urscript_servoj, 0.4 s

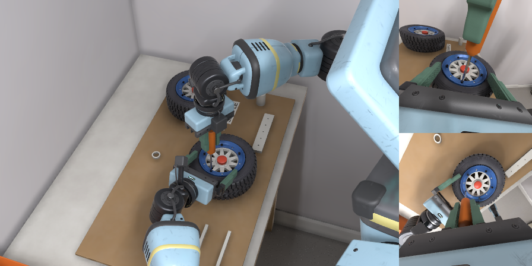R joints 105 2 -85 62 -92 94 -106, 540 20 186, 0 1 -100, -23 -97 -1, 23. L joints 66 31 -66 78 -51 43 -79, 537 15 98, 10 -96 -27, -99 -10 0, 110. Torso joints 487. Base. Camera 43 627 1078, 45 -51 -74, -78 -63 -4
servoj([1.8298, 0.0327, -1.4831, 1.0843, -1.6060, 1.6392, -1.8585]) # right
rq_move(203) # right
servoj([1.1588, 0.5359, -1.1438, 1.3663, -0.8818, 0.7531, -1.3828]) # left
rq_move(1) # left
set_torso([0.487])
set_base([0.000, 0.000, 0.0000])

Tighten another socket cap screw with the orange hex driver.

servoj([1.8247, 0.0332, -1.4845, 1.0877, -1.6125, 1.6356, -1.5769]) # right
rq_move(206) # right
servoj([1.1641, 0.5353, -1.1532, 1.3635, -0.8890, 0.7544, -1.3729]) # left
